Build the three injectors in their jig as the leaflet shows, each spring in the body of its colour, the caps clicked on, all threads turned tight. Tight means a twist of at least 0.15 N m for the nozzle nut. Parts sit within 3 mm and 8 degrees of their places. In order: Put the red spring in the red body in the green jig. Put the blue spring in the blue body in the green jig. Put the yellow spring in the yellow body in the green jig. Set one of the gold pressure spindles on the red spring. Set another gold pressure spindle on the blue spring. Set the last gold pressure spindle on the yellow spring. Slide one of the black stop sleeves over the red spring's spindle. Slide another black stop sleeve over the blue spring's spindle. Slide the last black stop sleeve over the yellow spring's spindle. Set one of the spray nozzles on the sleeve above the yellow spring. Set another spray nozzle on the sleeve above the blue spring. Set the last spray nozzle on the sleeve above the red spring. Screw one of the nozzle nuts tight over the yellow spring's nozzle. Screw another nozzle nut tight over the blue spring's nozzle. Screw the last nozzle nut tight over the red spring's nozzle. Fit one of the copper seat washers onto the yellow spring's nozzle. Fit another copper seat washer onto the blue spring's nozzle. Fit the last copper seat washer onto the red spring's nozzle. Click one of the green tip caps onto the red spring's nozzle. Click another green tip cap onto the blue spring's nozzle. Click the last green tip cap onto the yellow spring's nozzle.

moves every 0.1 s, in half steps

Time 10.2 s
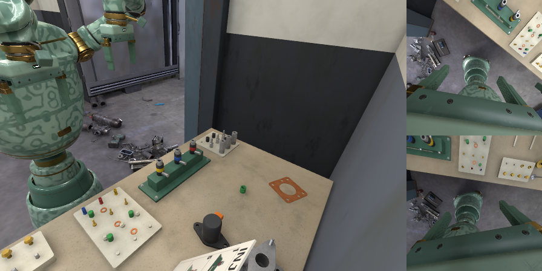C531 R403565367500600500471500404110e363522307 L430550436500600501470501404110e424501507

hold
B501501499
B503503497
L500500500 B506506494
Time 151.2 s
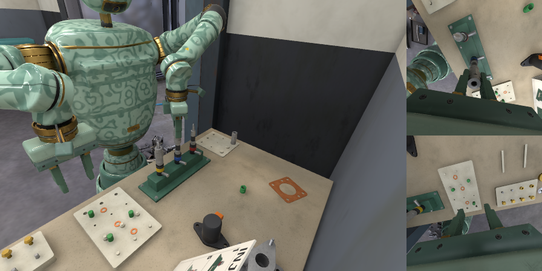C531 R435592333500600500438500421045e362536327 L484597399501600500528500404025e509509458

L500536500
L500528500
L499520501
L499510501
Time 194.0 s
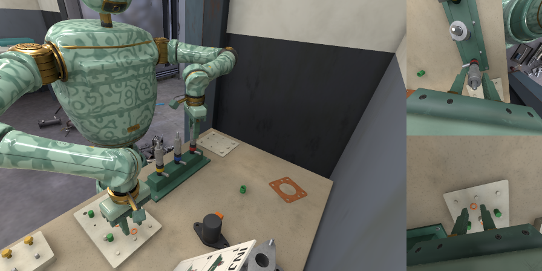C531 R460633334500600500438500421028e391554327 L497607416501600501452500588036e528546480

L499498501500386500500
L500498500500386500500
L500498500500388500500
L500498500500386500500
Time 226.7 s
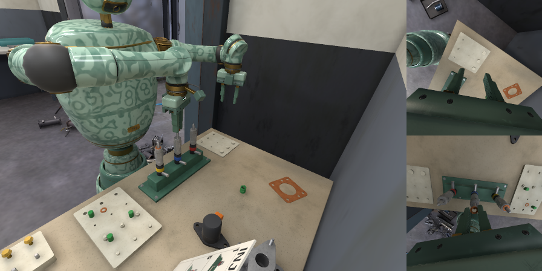C531 R483592399501600500468500405017e431532348 L531587456500600500593500464045e525549526

R497518500
R499522501
R500524500
R500524500
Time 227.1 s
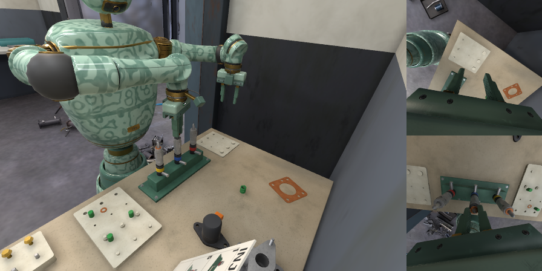C531 R483596399500600500468500405017e431535348 L531587456500600500593500464045e525549526

R497520500
R497514500
hold
R500502500
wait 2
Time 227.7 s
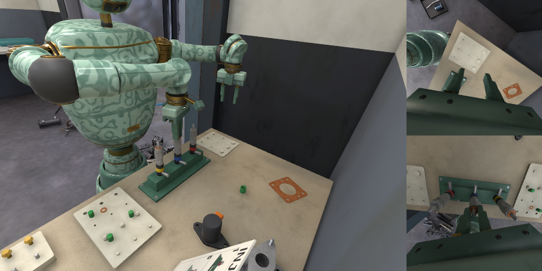C531 R483599399501600500468500405017e431537348 L531587456500600500593500464045e525549526

R500502500500500500511
hold
hold
R499498501
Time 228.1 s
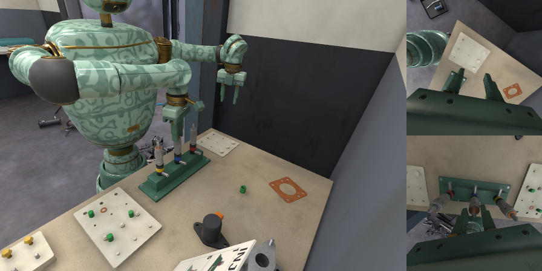C531 R483599399500600500468500405028e431537348 L531587456500600500593500464045e525549526

R499492501
R499482501
R500470500
R500458500
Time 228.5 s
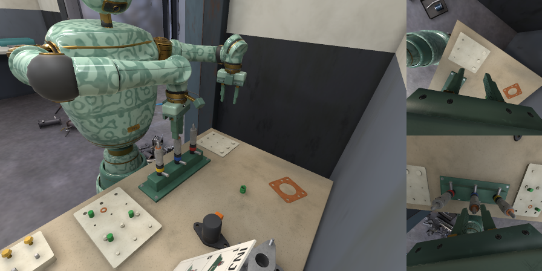C531 R483596399501600500468500405028e431535348 L531587456500600500593500464045e525549526

R488454490500498500500
R465460469500496500500
R443472449500496500500
R428486433500494500500
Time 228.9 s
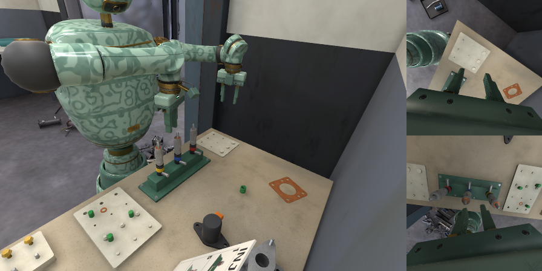C531 R477588393501600500470500405028e424530343 L531587456500600500593500464045e525549526

R421502426500494503500e412502443
R418512426500494503500e404510445
R418522426e401516451 Le500506497
R418530426499496501500
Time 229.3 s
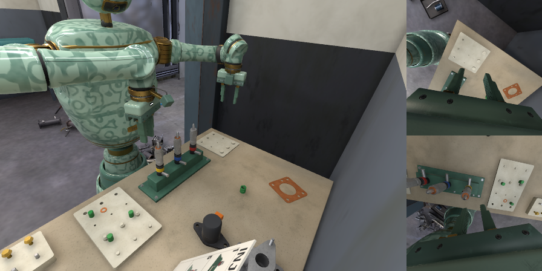C531 R460590377501600500474500403028e404531331 L531586456500600500593500464045e525550526

R421540429499494501500
R425546430500494500500
R429556435500494500500
R435566440499494501500
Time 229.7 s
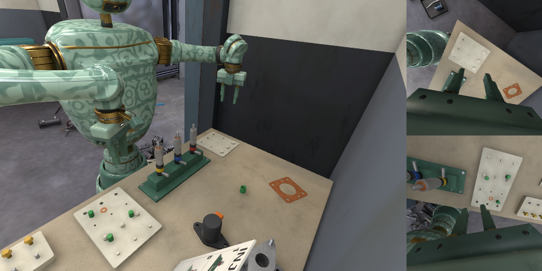C531 R445600362501600500478500402028e382537326 L531587456500600500593500464045e525550526

R443576446
R450586453499496501500
R460592464500494500500
R471596475500494500500
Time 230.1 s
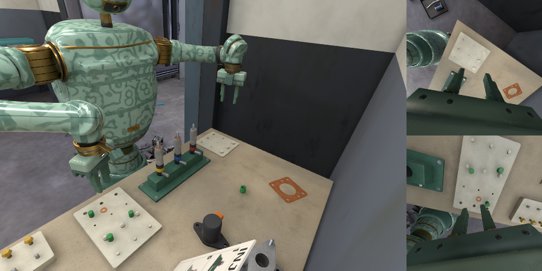C531 R435618352500600500482500402028e369545325 L531587456500600500593500464045e525550526

R483584485499496501500
R493562493497496500500
R497534497499496499500
R497514500
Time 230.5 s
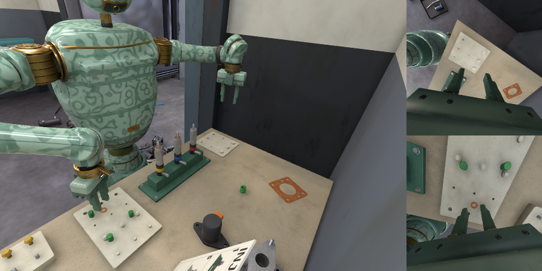C531 R432632350500600500485500401028e369550326 L531587456500600500593500464045e525550525

hold
R500498500500500500500
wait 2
R500510503
R500522503
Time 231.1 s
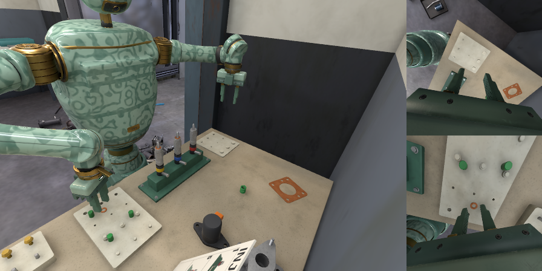C531 R432633350500600500485500401028e369551326 L531587456500600500593500464045e525550525

R499524501
R500518500
R500514500
R500510500
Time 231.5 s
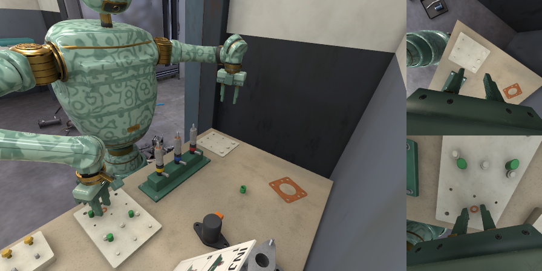C531 R432637350500600500485500401028e370553326 L531587456500600500593500464045e525550525

R500504500
hold
R500500500500500500486
hold
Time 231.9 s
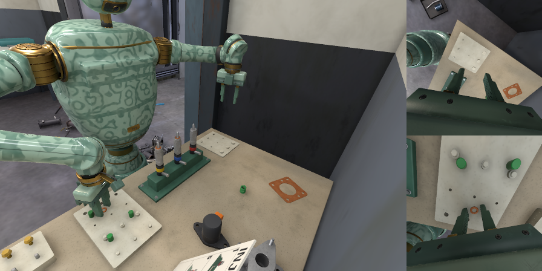C531 R432638350500600500485500401028e370553326 L531587456500600500593500464045e525550525

hold
hold
R499496501
R499478501500500500496
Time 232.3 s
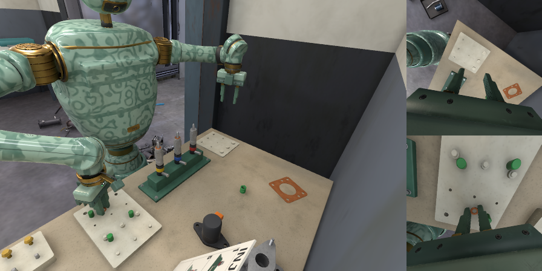C531 R432638350500600500485500401017e370553326 L531587456500600500593500464045e525550525

R500456500
R504430504
R510414510500502500500
R521406522
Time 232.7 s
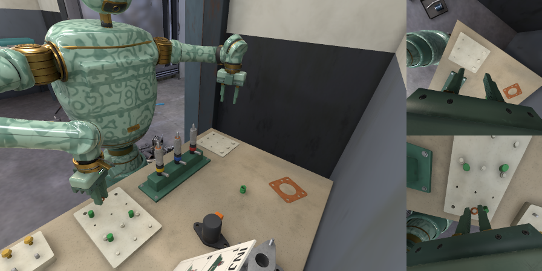C531 R433624351501600499485500401017e368548326 L531587456500600500593500464045e525550525

R530408532500502500500
R541412543501502501500
R550420552501502501500
R557430559
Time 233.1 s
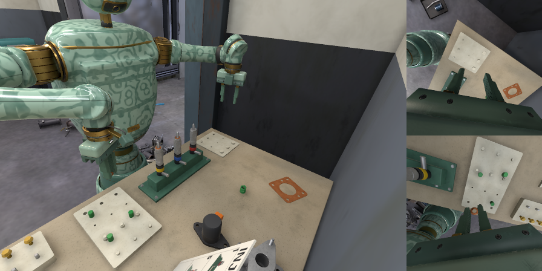C531 R441606360500600500483500401017e378540325 L531587456500600500593500464045e525550525

R562438562500502500500
R565444565500504500500
R568452568
R569460572501502499500
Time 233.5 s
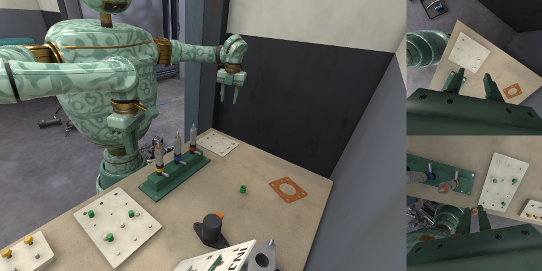C531 R455594373500600499481499402017e398534329 L531587456500600500593500464045e525550525

R572464573
R572470573501502499500
R573474574
R574480575500502497500
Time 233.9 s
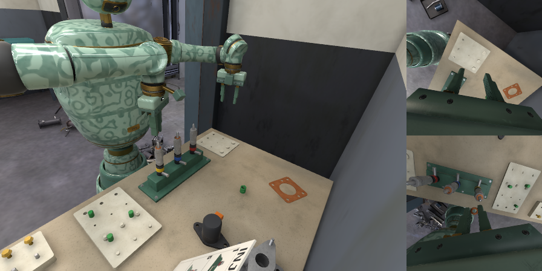C531 R470587389499600500480500402017e418530339 L531587456500600500593500464045e525550525

R574486575500502497500
R574492575
R576498574501502499500
R573510571
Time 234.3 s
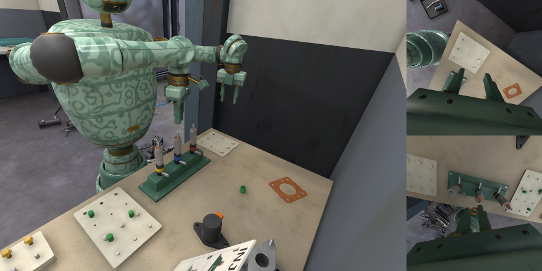C531 R486585405499600500479500402017e435528354 L531587456500600500593500464045e525550525

R568520565500502497500
R546526545
R525528523499502499500
R508518506
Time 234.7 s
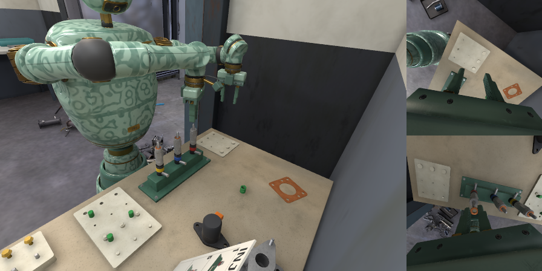C531 R496590416500600500477500403017e443531365 L531587456500600500593500464045e525550525

hold
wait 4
R499500499
hold
hold
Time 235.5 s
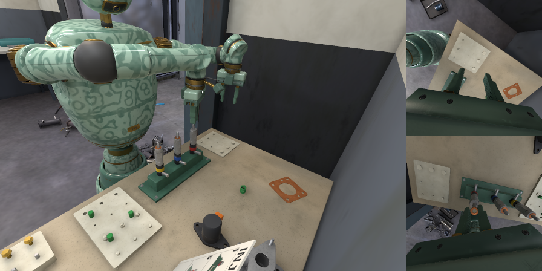C531 R496591416500600500477500403017e444532365 L531587456500600500593500464045e525550525

hold
R500504500
R500510500
R500518500
R500522500
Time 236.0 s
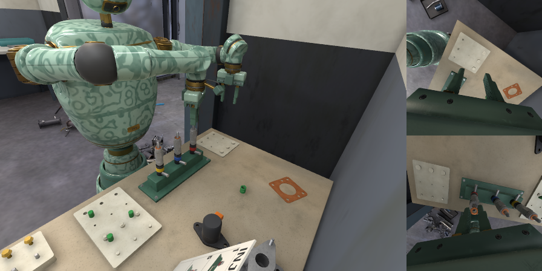C531 R496592416500600500477500403017e444533365 L531587456500600500593500464045e525550525

R499524501e502526496
R499524501e502526496
R499520499e500516497
R500514500e499508499
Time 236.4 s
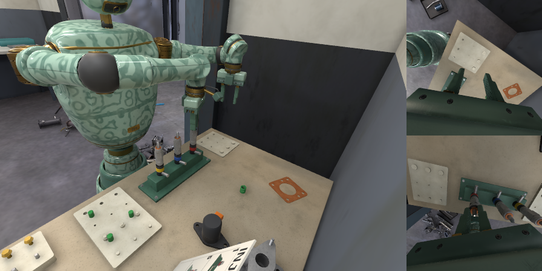C531 R496598416500600500477500403017e444537365 L531587456500600500593500464045e525550525

Re499504499
R499502501
hold
hold
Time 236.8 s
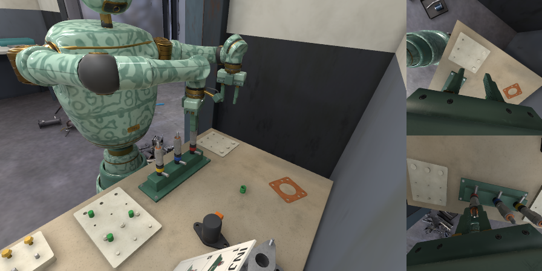C531 R496599416500600500477500403017e444538365 L531587456500600500593500464045e525550525

R500502500500502500511
hold
hold
hold
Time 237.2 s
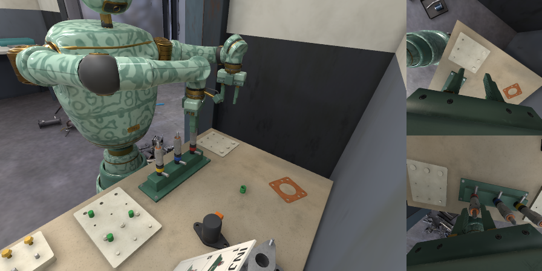C531 R497599416500600500476500403028e444538365 L531587456500600500593500464045e525550525

R497496500
R497488500
R500476500
R500464500
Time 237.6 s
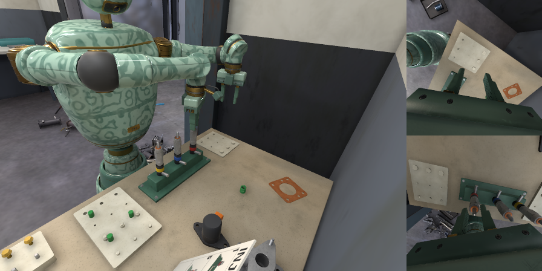C531 R496596416500600500476500403028e444536365 L531587456500600500593500464045e525550525

R494456497
R478456480500504500500
R457464458500508500495
R436478439500510500500
